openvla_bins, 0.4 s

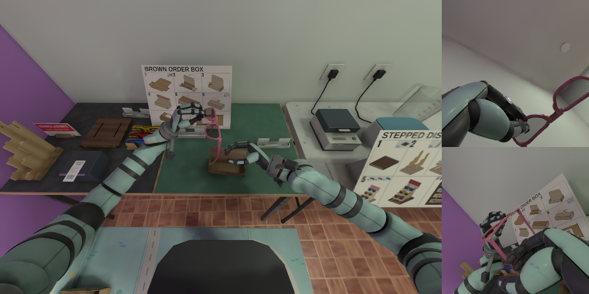R 25 25 447, -98 18 -6, -18 -79 59, 19, tips 13 24 104, 18 55 105, 3 55 105. L -58 -103 475, 98 -18 8, 6 67 74, 0, tips 14 -34 104, 18 -44 106, 4 -45 105. Base. Head 0 45. Camera 1340, 0 -59 -81

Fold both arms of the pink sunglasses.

101 116 132 128 130 128 14 128 130 128 128 123 128 128 122 128 128 127 129 128 128 128 2 128 128 128 128 128 128 128 128 128 128 128 128 128 128
